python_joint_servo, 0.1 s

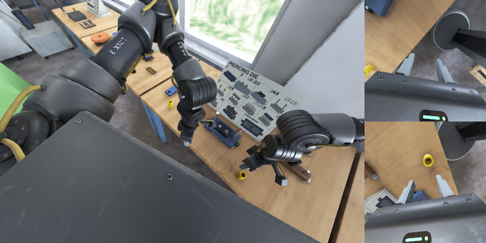R joints 94 20 -116 133 -69 -13 -38, 358 -163 120, 0 0 -100, -84 55 0, 54. L joints 103 9 -119 137 -62 -10 -45, 330 120 151, 0 0 -100, -98 -21 0, 54. Torso joints 874. Base. Camera 110 33 675, 46 25 -85, 48 -88 0
right.servo_j([1.642, 0.358, -2.019, 2.317, -1.205, -0.234, -0.660])
right.gripper.move(0.054)
left.servo_j([1.798, 0.154, -2.078, 2.395, -1.081, -0.175, -0.793])
left.gripper.move(0.054)
torso.move(0.874)
base.move(0.000, 0.000, 0.000)

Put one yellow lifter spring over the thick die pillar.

right.servo_j([1.571, 0.372, -2.065, 2.378, -1.213, -0.352, -0.626])
left.servo_j([1.797, 0.155, -2.078, 2.394, -1.081, -0.176, -0.794])
